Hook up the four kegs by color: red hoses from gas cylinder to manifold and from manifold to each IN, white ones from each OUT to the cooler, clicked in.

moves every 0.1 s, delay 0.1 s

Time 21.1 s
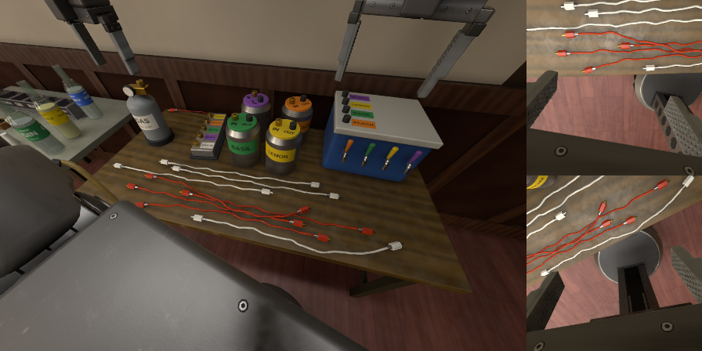C550 R547532320500600500588500453110e559468245 L419539359500600500588500453110e405474297

hold
R500499500 L500499500
R500496500e500496500 L500496500e500496500
R500491500e500491500 L500491500e500491500
R500486500e500486500 L500486499e499486500
R500483499e501482500 L500482499e499482500
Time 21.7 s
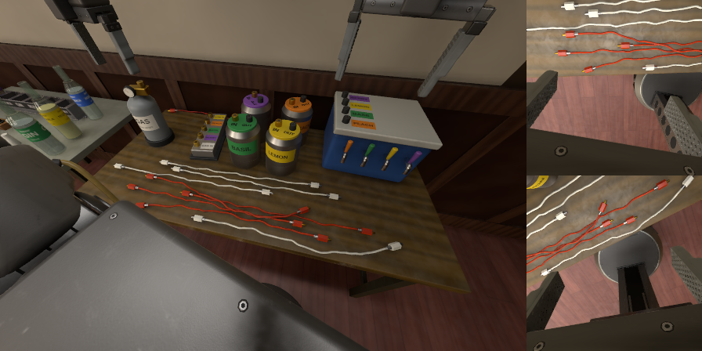C551 R547532320500600500588500453110e559468245 L419539359500600500588500453110e405474297

R500479499e500479500 L501478500e500479500
R500475499e500477499 L501475500e502476500
R501471500e498477499 L500471500e505474499
R501472500e499477499 L500472500e504475499
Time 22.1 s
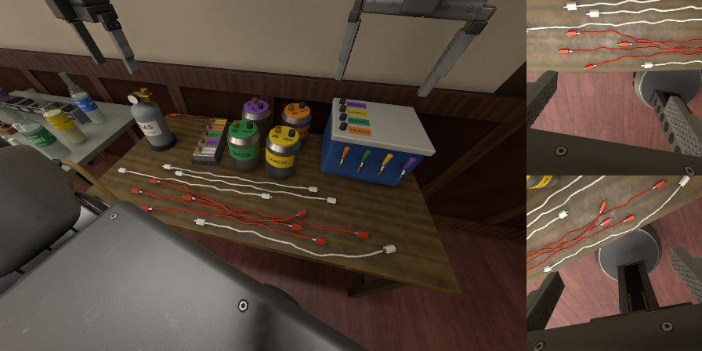C551 R547532320500600500588500453110e559468245 L419539359500600500588500453110e405473297

R500476500e499478500 L500476500e501477500
R500478500e500478500 L500478499e499478500
R500480500e500478500 L500480500e498479500
R500478500e501478500 L500478500e499478500
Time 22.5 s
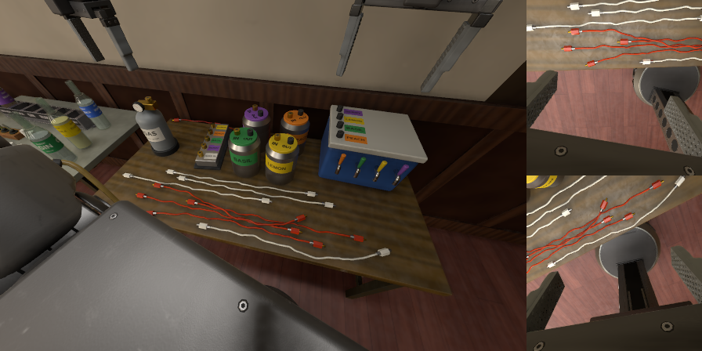C550 R547531320500600500588500453110e558467245 L419537359500600500588500453110e406473296

R500477500e500477500 L500477500e500477500
R500477500e500477500 L500477499e500477500
R501477499e500477500 L501477500e500477500
R501478499e501477500 L501478500e500478500
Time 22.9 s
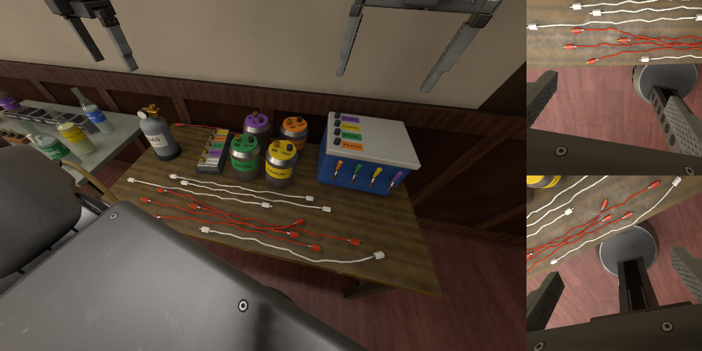C550 R547531320500600500588500453110e558467245 L419538359500600500588500453110e406473296

R500477500e500477500 L500476500e501477500
R500478500e500477500 L500477500e500477500
R500476500e500477500 L500476500e500477500
R500477499e500477500 L500478499e499477500
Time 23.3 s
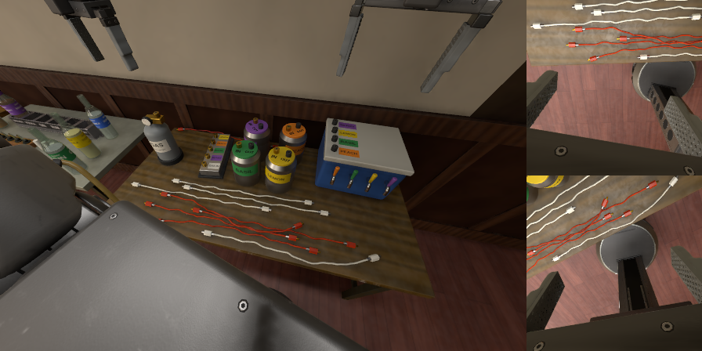C551 R547531320500600500588500453110e558467245 L419537359500600500588500453110e406473296

R500478500e500477500 L500478499e499478500
R500478500e500477500 L500478500e499478500
R500476500e500477500 L500476500e500477500
R500476500e500477500 L500476500e501477500
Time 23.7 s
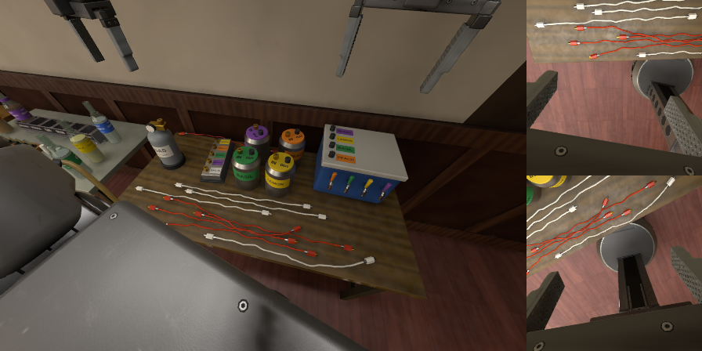C550 R547531320500600500588500453110e558467245 L419538359500600500588500453110e406473296

R501478500e501478500 L500478500e500478500
R501479499e501478500 L501479500e499478500
R500478499e500477500 L501478500e500477500
R500477500e500477500 L500477500e500477500
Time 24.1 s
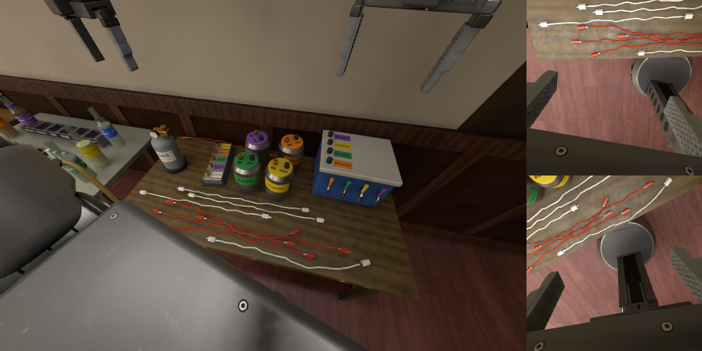C550 R547531320500600500588500453110e558467245 L419538359500600500588500453110e406473296

R500477500e500477500 L500477499e500477500
R500477500e500477500 L500477499e499478500
R500477500e500477500 L500477500e500477500
R500477500e500477500 L500477500e500477500
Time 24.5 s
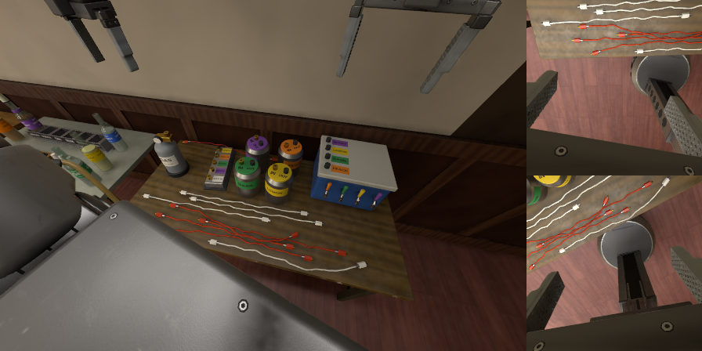C550 R547531320500600500588500453110e558467245 L419538359500600500588500453110e406473296

R500480499e501477500 L500479500e498478500
R500484499e502478501 L501483500e495481501
R501488500e502483501 L500488500e495486501
R500492500e501491501 L500493500e498492500
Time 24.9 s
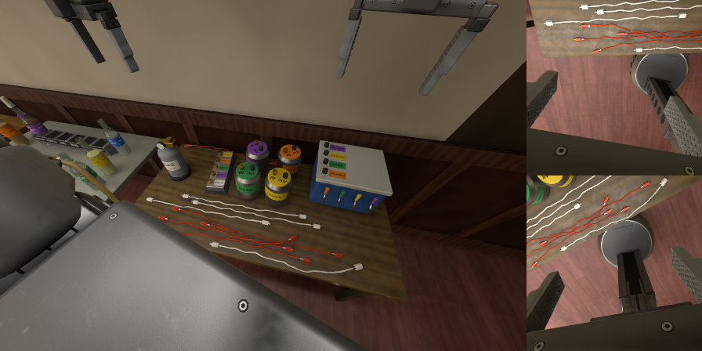C550 R547532320500600500588500453110e559467245 L419539359500600500588500453110e405473297

R500497500e500497500
hold
hold
hold
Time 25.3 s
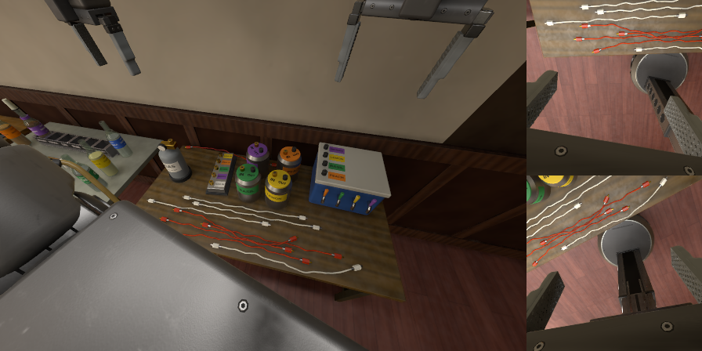C551 R547533320500600500588500453110e559468245 L419540359500600500588500453110e405474297

B500500501
L500499499 B500500507
B500500518
B500500531
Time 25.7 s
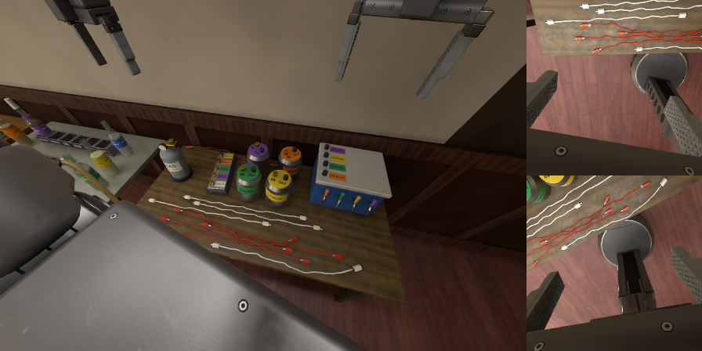C550 R547533320500600500588500453110e559468245 L419540359500600500588500453110e405474297

R498499500 L498500499 B500500542
R497499500 L497500499 B500500552
R497499500 L497500499 B500500561
L498499499 B500500568
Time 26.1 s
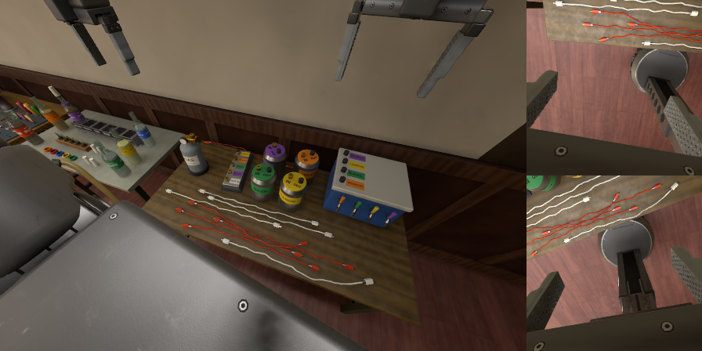C551 R547533320500600500588500453110e559468244 L419540359500600500588500453110e406474298

L499499499 B500500574
B500500578
B500500582
B500500583
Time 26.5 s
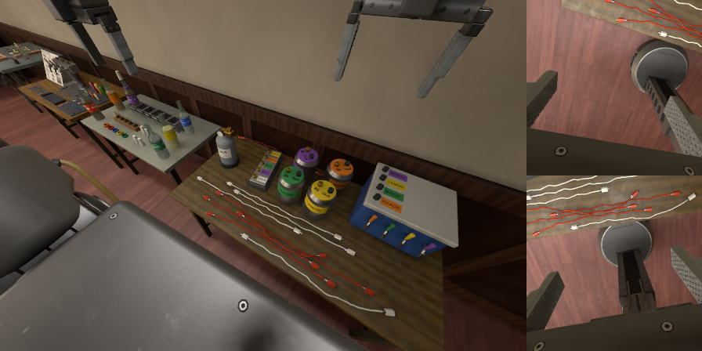C551 R547533320500600500588500453110e559468243 L419540359500600500588500453110e407474299

R499500500 B500500582
B500500579
B500500576
B500500569
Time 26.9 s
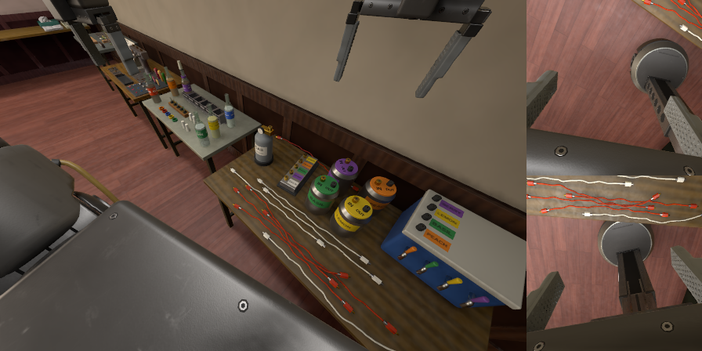C551 R547533320500600500588500453110e560468244 L419540359500600500588500453110e407474299

B500500561
B500500553
R502500499 B500500544
R502500499 B500500533
